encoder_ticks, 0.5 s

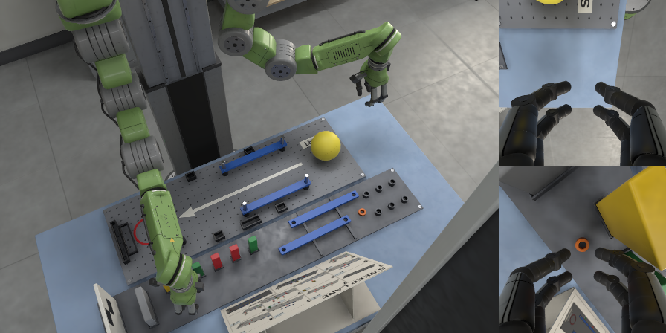R joints 6 22 28 38 146 107 -11, 597 -253 44, 0 0 -100, -87 49 0, 32, tips 18 -23 146, 18 24 147, -18 23 146, -18 -24 146. L joints 62 -16 53 76 119 149 56, 259 533 140, 0 0 -100, -100 1 0, 31, tips 18 24 147, 18 -24 146, -18 -24 146, -18 23 146. Torso joints 805. Base. Camera 1010 -188 1325, -49 18 -85, 42 91 -5
2118,2295,2372,2477,3709,3262,1928,32,18,-23,146,18,24,147,-18,23,146,-18,-24,146,2755,1868,2652,2910,3399,3746,2683,31,18,24,147,18,-24,146,-18,-24,146,-18,23,146,805,0,0,2048

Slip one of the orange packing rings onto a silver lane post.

2118,2347,2282,2440,3758,3155,1976,32,18,-23,146,18,24,146,-18,24,146,-18,-23,146,2755,1868,2652,2910,3399,3746,2684,31,18,24,147,18,-24,146,-18,-23,146,-18,23,146,805,0,0,2048
